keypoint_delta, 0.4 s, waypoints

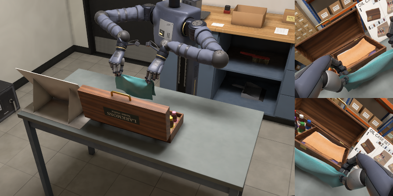R -176 918 1632, 5 100 -6, -45 -3 -89, 2, tips 16 41 123, 23 59 125, 6 58 124, -10 43 56, -22 42 51. L 1 917 1548, -18 98 5, 45 4 89, 1, tips 17 -42 122, 23 -59 125, 6 -58 124, -10 -43 56, -22 -42 51. Base. Camera 1885, -1 56 83, 100 1 0

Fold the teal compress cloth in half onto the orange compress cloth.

R510499493499500495503500503t501515494i498491497m500493497r500500500l500500500 L511501493499499496503500504t500488495i499508497m500506497r500500500l500500500 B500500499
